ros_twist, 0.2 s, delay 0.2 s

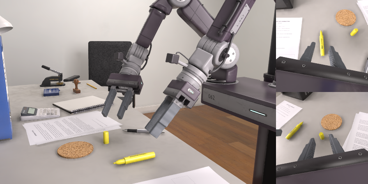R 533 -129 78, 56 52 -65, 69 -72 1, 42. L 485 53 81, 64 -5 -77, -24 -96 -14, 42. Camera 778 608 329, -40 -89 -23, -91 41 0

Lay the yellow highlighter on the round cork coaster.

right_twist: {linear: {x: 0.002, y: 0.002, z: -0.008}, angular: {x: -0.03, y: 0.02, z: -0.01}}
right_gripper: {position: 0.042}
left_twist: {linear: {x: 0.028, y: -0.005, z: -0.039}, angular: {x: -0.26, y: -0.18, z: 0.42}}
left_gripper: {position: 0.042}
